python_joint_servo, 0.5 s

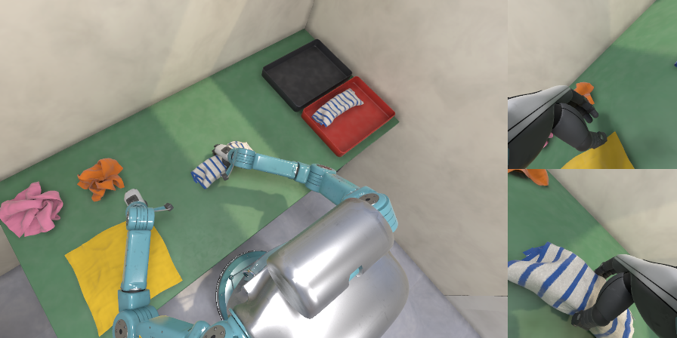R joints 39 20 -48 86 11 -70 46, 552 -131 829, 0 0 -100, 100 0 0, 67, tips 15 5 125, 21 86 125, 4 87 125. L joints 40 35 -40 99 25 -75 39, 552 226 901, 0 0 -100, -100 0 0, 30, tips 15 -24 124, 21 -69 126, 4 -70 125. Torso joints 348. Base. Camera 163 191 1939, 23 -34 -91, -62 -77 13
right.servo_j([0.682, 0.347, -0.838, 1.509, 0.197, -1.217, 0.809])
right.gripper.move(0.067)
right.move_thumb(0.015, 0.005, 0.125)
right.move_index(0.021, 0.086, 0.125)
right.move_middle(0.004, 0.087, 0.125)
left.servo_j([0.703, 0.603, -0.693, 1.725, 0.440, -1.308, 0.676])
left.gripper.move(0.030)
left.move_thumb(0.015, -0.024, 0.124)
left.move_index(0.021, -0.069, 0.126)
left.move_middle(0.004, -0.070, 0.125)
torso.move(0.348)
base.move(0.000, 0.000, 0.000)

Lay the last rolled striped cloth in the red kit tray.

right.servo_j([0.777, 0.298, -0.846, 1.328, 0.243, -1.139, 0.762])
right.gripper.move(0.052)
right.move_thumb(0.017, 0.037, 0.120)
right.move_index(0.020, 0.065, 0.124)
right.move_middle(0.004, 0.077, 0.124)
left.servo_j([0.703, 0.604, -0.692, 1.728, 0.441, -1.310, 0.676])
left.move_thumb(0.015, -0.025, 0.124)
